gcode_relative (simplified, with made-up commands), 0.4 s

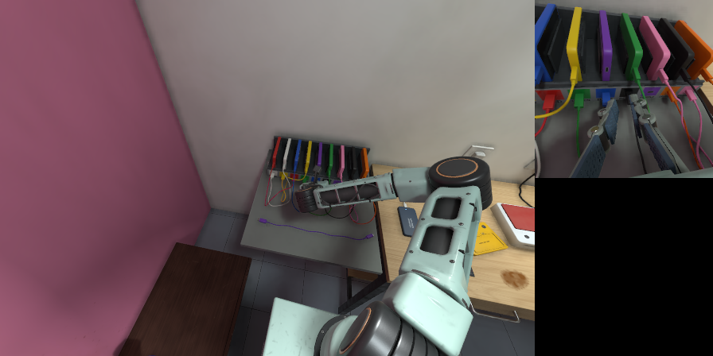R 610 71 78, 78 -20 -59, 4 -93 37, 21. Base. Camera -5 154 786, 63 16 -76, 24 -97 0

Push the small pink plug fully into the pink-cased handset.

G91 G1 X-8.9 Y-12.6 Z63.5 A8.3 B13.1 C-1.7 S21.3
